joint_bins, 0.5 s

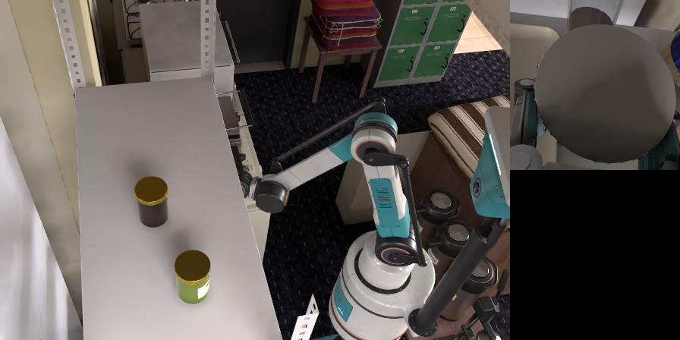R joints 28 23 143 21 36 154, 674 -286 87, 82 -20 -54, -24 -97 0, 70. Torso joints 477. Camera 772 734 1502, -22 -61 -76, -97 25 8

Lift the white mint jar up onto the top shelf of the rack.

135 101 114 135 130 119 127 128
